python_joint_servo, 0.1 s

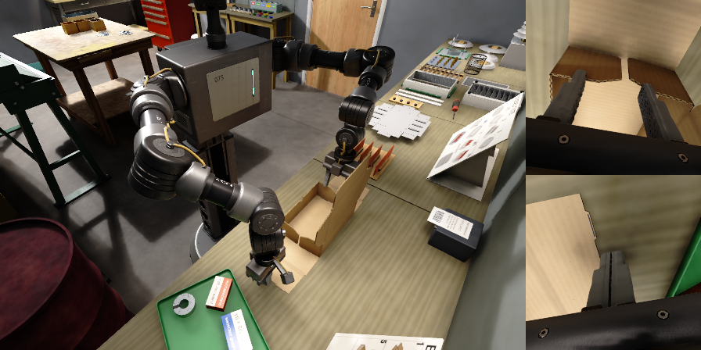R joints 97 27 -126 85 -58 9 -39, 572 -276 25, 0 0 -100, 13 -99 0, 0. L joints 95 22 -107 102 -67 3 87, 507 121 80, 0 -14 -99, 99 13 -1, 57. Torso joints 775. Base. Camera 862 -543 776, -55 50 -66, 68 73 -1
right.servo_j([1.697, 0.472, -2.204, 1.483, -1.005, 0.160, -0.679])
right.gripper.move(0.000)
left.servo_j([1.658, 0.382, -1.861, 1.776, -1.165, 0.052, 1.521])
left.gripper.move(0.057)
torso.move(0.775)
base.move(0.000, 0.000, 0.000)

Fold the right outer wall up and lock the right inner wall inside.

right.servo_j([1.663, 0.453, -2.203, 1.455, -0.990, 0.147, -0.673])
right.gripper.move(0.005)
left.servo_j([1.645, 0.378, -1.871, 1.766, -1.154, 0.024, 1.515])
left.gripper.move(0.056)
